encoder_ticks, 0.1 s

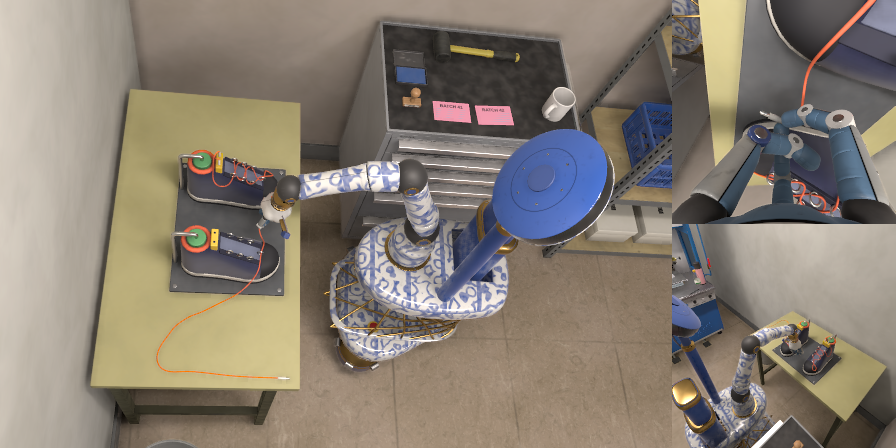R joints -5 15 0 97 -7 59 17, 540 10 91, 17 -9 -98, 97 -16 19, 13, tips 0 28 100, 8 1 135, -8 1 135. Torso joints 351. Base. Camera 627 930 1962, -14 -44 -89, -99 -2 17
1994,2223,2044,3149,1967,2714,2244,13,0,28,100,8,1,135,-8,1,135,351,0,0,2048

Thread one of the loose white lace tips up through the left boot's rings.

1918,2194,2000,3125,1905,2741,2574,0,0,28,100,-3,0,129,3,-1,129,351,0,0,2048
